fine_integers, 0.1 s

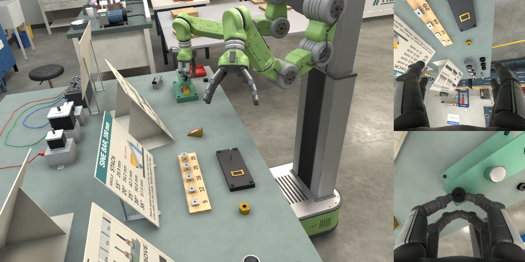R 532 -173 125, 0 0 -100, -60 -80 0, 19, tips 18 -18 145, 18 17 146, -18 4 141, -18 -5 141. L 534 437 285, 30 57 -77, -88 47 0, 126, tips 18 74 147, 18 -74 147, -18 -74 147, -18 74 147. Base. Camera 830 1263 737, -18 -82 -54, -96 26 -8
53157,-17256,12461,-29766,9954,83,1900,1769,-1788,14496,1842,1712,14560,-1842,381,14076,-1842,-502,14099,53383,43675,28491,-12880,21462,4648,12610,1842,7401,14657,1842,-7407,14654,-1842,-7407,14655,-1842,7406,14655,0,0,0

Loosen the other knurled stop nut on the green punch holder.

53064,-18288,12620,-31268,2939,-48,391,1831,2043,12083,1842,-3562,10360,-1842,-3516,10761,-1842,3393,10791,53436,43633,28477,-12876,21456,4662,12610,1842,7401,14657,1842,-7408,14653,-1842,-7408,14653,-1842,7409,14653,4,8,3
